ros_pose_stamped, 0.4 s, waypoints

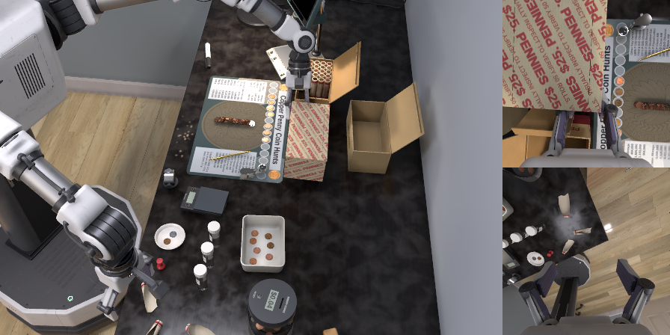R 680 -247 249, 0 0 -100, 0 -100 0, 96. L 655 501 93, 21 -37 -90, -91 -42 -4, 34. Camera 1117 -525 1204, -33 54 -77, 85 52 1
right_pose: {position: {x: 0.6796, y: -0.2470, z: 0.2489}, orientation: {x: 1.000, y: 0.000, z: -0.001, w: 0.001}}
right_gripper: {position: 0.0960}
left_pose: {position: {x: 0.6546, y: 0.5014, z: 0.0932}, orientation: {x: 0.820, y: -0.528, z: 0.195, w: 0.102}}
left_gripper: {position: 0.0338}

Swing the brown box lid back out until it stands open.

right_pose: {position: {x: 0.6694, y: -0.2258, z: 0.2508}, orientation: {x: 0.998, y: -0.037, z: -0.008, w: -0.058}}
right_gripper: {position: 0.0550}
left_pose: {position: {x: 0.6581, y: 0.4424, z: 0.1378}, orientation: {x: 0.819, y: -0.529, z: 0.200, w: 0.101}}
left_gripper: {position: 0.0249}
